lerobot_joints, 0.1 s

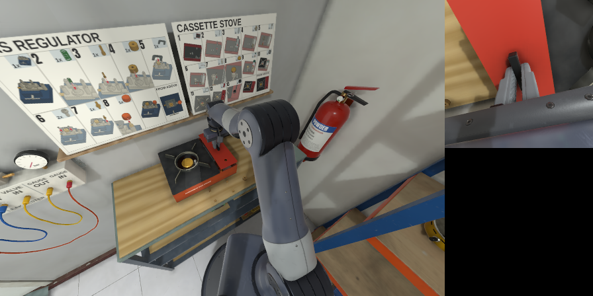R joints -35 46 65 0 66 -8, 517 320 933, 5 4 -100, -67 74 -1, 11. Torso joints 473. Base. Camera 18 173 1497, 65 15 -75, 23 -97 0
{"j1.pos": -34.9, "j2.pos": 45.8, "j3.pos": 65.0, "j4.pos": 0.2, "j5.pos": 65.7, "j6.pos": -7.6, "grip.pos": 10, "t1.pos": 473.3, "forward.pos": 0.0, "left.pos": 0.0, "turn_left.pos": 0.0}

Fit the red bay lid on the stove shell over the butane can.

{"j1.pos": -34.9, "j2.pos": 46.3, "j3.pos": 65.3, "j4.pos": 0.2, "j5.pos": 65.0, "j6.pos": -7.6, "grip.pos": 0, "t1.pos": 473.3, "forward.pos": 0.0, "left.pos": 0.0, "turn_left.pos": 0.0}
